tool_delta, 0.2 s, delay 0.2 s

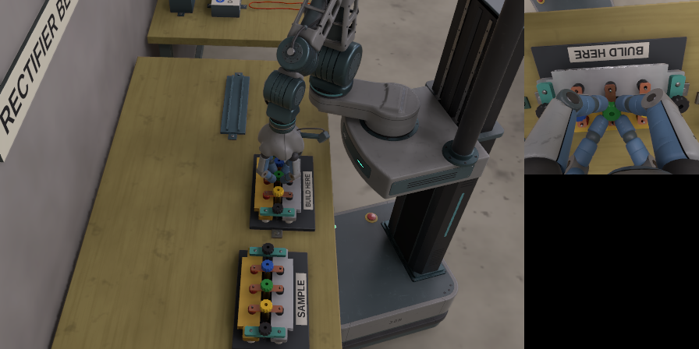R 53 1048 943, -1 100 -1, -77 -1 -64, 21, tips 0 -20 157, 20 0 157, 0 20 158, -20 0 157. Base. Camera 1122, 1 75 67, 100 -1 0

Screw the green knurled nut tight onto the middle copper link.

R501500501501500605485t500511495i486500493m500483492r513500493 B500500500
